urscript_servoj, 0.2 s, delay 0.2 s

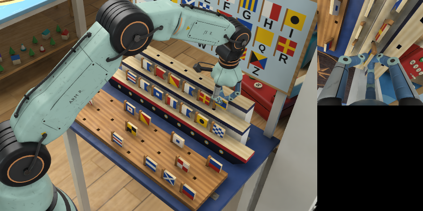R joints 17 35 71 4 61 -18, 569 -170 925, 5 0 -100, 100 -1 5, 3, tips 0 -12 145, 5 6 143, -6 6 143. Torso joints 214. Base. Camera -236 -592 1733, 55 47 -69, 67 -74 2
servoj([0.2943, 0.6162, 1.2449, 0.0777, 1.0685, -0.3172])
rq_move(250)
set_thumb([0.000, -0.012, 0.145])
set_index([0.005, 0.006, 0.143])
set_middle([-0.006, 0.006, 0.143])
set_torso([0.214])
set_base([0.000, 0.000, 0.0000])

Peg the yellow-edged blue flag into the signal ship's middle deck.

servoj([0.2932, 0.6277, 1.2543, 0.0784, 1.0475, -0.3178])
rq_move(246)
set_thumb([0.000, 0.006, 0.134])
set_index([-0.011, -0.007, 0.129])
set_middle([0.011, -0.007, 0.129])
